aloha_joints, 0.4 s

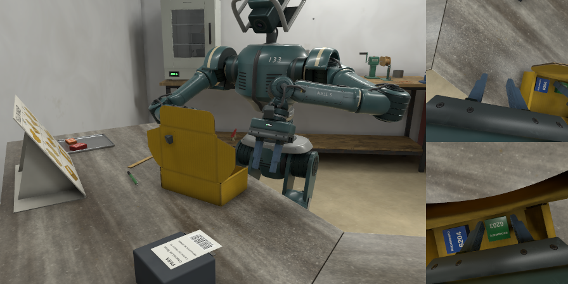R joints 61 19 -73 92 42 -88 66, 526 -45 21, 37 0 -93, -1 -100 0, 55. L joints 75 52 -71 112 65 -87 56, 506 221 131, 38 -1 -92, 0 -100 0, 40. Torso joints 451. Base. Camera 1287 605 466, -78 -55 -30, -57 82 -1
[1.302, 0.909, -1.248, 1.948, 1.130, -1.510, 0.984, 0.36, 1.060, 0.331, -1.265, 1.604, 0.737, -1.544, 1.160, 0.50, 0.451, 0.000, 0.000, 0.000]

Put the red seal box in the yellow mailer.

[1.301, 0.909, -1.249, 1.948, 1.129, -1.509, 0.984, 0.36, 1.148, 0.362, -1.204, 1.753, 0.837, -1.705, 1.207, 0.50, 0.452, 0.000, 0.000, 0.000]
